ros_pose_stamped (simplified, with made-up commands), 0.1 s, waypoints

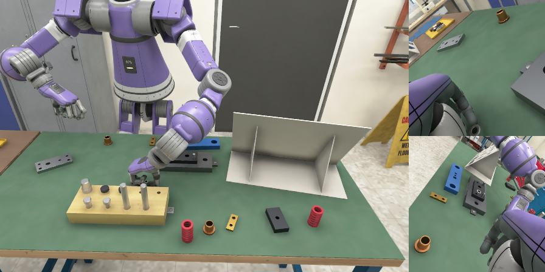R 340 -100 144, 0 0 -100, 9 100 0, 26, tips 16 18 107, 16 75 108, 6 43 75, -10 40 66. L 458 201 2, 0 0 -100, 9 100 0, 9, tips 17 -28 107, 18 -61 108, 6 -43 75, -10 -40 66. Base. Camera 1079 490 632, -83 -13 -55, -18 98 3
right_pose: {position: {x: 0.3403, y: -0.1002, z: 0.1435}, orientation: {x: -0.044, y: -0.999, z: 0.001, w: 0.000}}
right_gripper: {position: 0.0258}
right_thumb: {thumb_x: 0.0159, thumb_y: 0.0183, thumb_z: 0.1068}
right_index: {index_x: 0.0163, index_y: 0.0748, index_z: 0.1076}
right_middle: {middle_x: 0.0061, middle_y: 0.0435, middle_z: 0.0747}
right_ring: {ring_x: -0.0103, ring_y: 0.0401, ring_z: 0.0660}
left_pose: {position: {x: 0.4583, y: 0.2006, z: 0.0018}, orientation: {x: 0.046, y: 0.999, z: -0.002, w: 0.001}}
left_gripper: {position: 0.0091}
left_thumb: {thumb_x: 0.0172, thumb_y: -0.0282, thumb_z: 0.1067}
left_index: {index_x: 0.0179, index_y: -0.0613, index_z: 0.1078}
left_middle: {middle_x: 0.0063, middle_y: -0.0431, middle_z: 0.0746}
left_ring: {ring_x: -0.0100, ring_y: -0.0401, ring_z: 0.0661}
base: {forward: 0.0000, left: 0.0000, turn_left: 0.000}

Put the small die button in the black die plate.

right_pose: {position: {x: 0.3396, y: -0.1000, z: 0.1441}, orientation: {x: -0.048, y: -0.999, z: 0.001, w: -0.002}}
right_gripper: {position: 0.0257}
right_thumb: {thumb_x: 0.0159, thumb_y: 0.0182, thumb_z: 0.1068}
right_index: {index_x: 0.0161, index_y: 0.0749, index_z: 0.1076}
right_middle: {middle_x: 0.0061, middle_y: 0.0437, middle_z: 0.0751}
right_ring: {ring_x: -0.0101, ring_y: 0.0401, ring_z: 0.0661}
left_pose: {position: {x: 0.4581, y: 0.2007, z: 0.0019}, orientation: {x: 0.045, y: 0.999, z: -0.002, w: 0.001}}
left_gripper: {position: 0.0016}
left_thumb: {thumb_x: 0.0181, thumb_y: -0.0333, thumb_z: 0.1068}
left_index: {index_x: 0.0191, index_y: -0.0549, index_z: 0.1079}
left_middle: {middle_x: 0.0063, middle_y: -0.0432, middle_z: 0.0747}
left_ring: {ring_x: -0.0100, ring_y: -0.0397, ring_z: 0.0660}
base: {forward: -0.0006, left: -0.0001, turn_left: 0.000}
